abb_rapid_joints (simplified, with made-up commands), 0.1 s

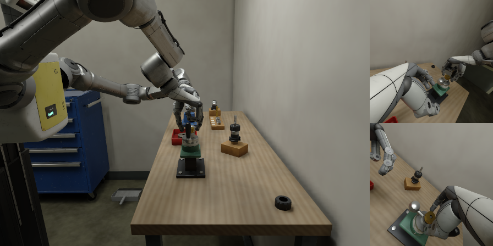R joints 114 49 -108 107 -108 58 -89, 603 -76 161, 0 -1 -100, 100 -1 0, 22, tips 14 24 134, 16 77 135, 7 47 80, -11 43 71. L joints 44 51 -34 88 -64 62 -172, 591 107 190, -46 -67 -57, -83 56 0, 47, tips 13 -19 134, 26 -82 135, 6 -83 135, -11 -43 71. Torso joints 711. Camera 523 -889 413, 7 96 -28, 100 -9 -3
T_ROB_R: MoveAbsJ [113.7,48.7,-108.0,107.3,-108.1,57.6,-88.8], v10, fine, tool0;
T_ROB_R: g_MoveTo 21.9;
T_ROB_R: Set_thumb [14.2,24.2,134.1];
T_ROB_R: Set_index [16.3,77.4,135.1];
T_ROB_R: Set_middle [6.9,47.1,79.7];
T_ROB_R: Set_ring [-10.6,43.0,71.4];
T_ROB_L: MoveAbsJ [44.5,51.0,-33.9,87.5,-64.3,61.6,-171.6], v10, fine, tool0;
T_ROB_L: g_MoveTo 47.0;
T_ROB_L: Set_thumb [13.4,-19.3,134.1];
T_ROB_L: Set_index [26.1,-82.3,135.4];
T_ROB_L: Set_middle [6.3,-82.7,135.1];
T_ROB_L: Set_ring [-10.7,-43.3,71.4];
Set_torso [711.1];

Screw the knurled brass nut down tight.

T_ROB_R: MoveAbsJ [111.4,55.0,-109.6,106.3,-102.1,38.7,-120.9], v300, fine, tool0;
T_ROB_R: g_MoveTo 15.4;
T_ROB_R: Set_thumb [15.2,28.8,134.1];
T_ROB_R: Set_index [16.2,73.5,135.1];
T_ROB_R: Set_middle [6.7,47.1,79.4];
T_ROB_R: Set_ring [-10.6,43.0,71.5];
T_ROB_L: MoveAbsJ [44.5,51.0,-33.8,87.5,-64.3,61.7,-171.7], v10, fine, tool0;
T_ROB_L: g_MoveTo 46.9;
T_ROB_L: Set_thumb [13.6,-19.1,134.1];
T_ROB_L: Set_index [25.4,-81.9,135.3];
T_ROB_L: Set_middle [6.3,-82.8,135.1];
T_ROB_L: Set_ring [-10.7,-43.2,70.7];
